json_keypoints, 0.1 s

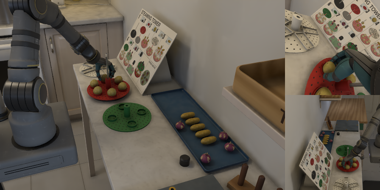R 370 330 41, 0 0 -100, 98 20 0, 33, tips 13 14 105, 18 61 106, 3 60 106. Base. Camera 145 -779 639, 29 80 -53, 94 -34 1
{"arm": {"points": [370.7, 329.8, 161.3, 344.3, 324.3, 41.4, 396.7, 335.2, 41.3], "thumb": [12.6, 14.4, 104.8], "index": [17.6, 61.3, 105.7], "middle": [3.4, 59.8, 105.6]}, "base": [0.0, 0.0, 0.000]}

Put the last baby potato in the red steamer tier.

{"arm": {"points": [371.0, 330.2, 163.8, 343.6, 324.6, 43.8, 398.1, 335.8, 43.7], "thumb": [12.7, 13.9, 104.6], "index": [17.6, 63.3, 105.7], "middle": [3.4, 61.7, 105.7]}, "base": [0.0, -0.1, 0.000]}
